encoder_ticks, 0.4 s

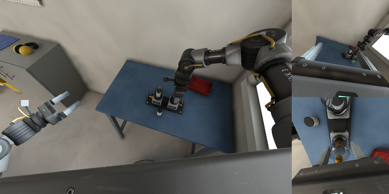R joints 86 25 -120 87 -58 -2 -105, 537 -235 109, 0 0 -100, 97 -23 0, 63. L joints -14 35 20 119 -47 10 -124, 459 304 283, 71 -70 -7, -67 -70 24, 110. Torso joints 873. Camera 121 -6 756, 55 -5 -83, -9 -100 0
3025,2335,685,3033,1384,2025,853,63,1889,2441,2272,3403,1508,2167,636,110,873

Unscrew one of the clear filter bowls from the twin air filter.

2966,2357,806,3016,1296,1976,1429,63,1889,2441,2272,3403,1508,2167,636,110,873
